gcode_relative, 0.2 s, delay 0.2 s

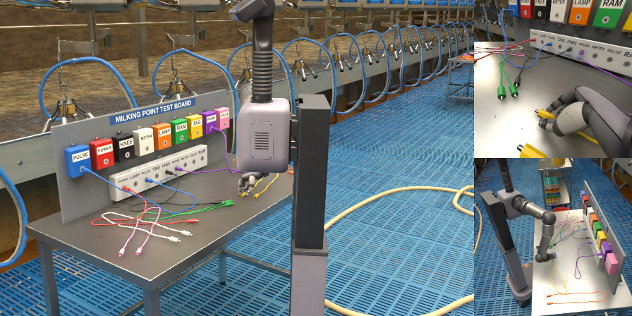R 138 -373 812, 22 59 -78, 94 -34 0, 7, tips 13 25 105, 13 52 107, 5 37 62, -8 34 55. Base. Camera -14 1433 1530, 9 -95 -30, -100 -10 0

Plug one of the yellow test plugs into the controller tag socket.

G91 G1 X0.0 Y-0.2 Z9.7 A0.0 B0.0 C0.0 S0.0
M100 (thumb) 1.2 11.8 -5.1
M100 (index) 2.3 -10.4 -5.6
M100 (middle) 0.0 0.0 -2.1
M100 (ring) 0.0 0.1 -1.1
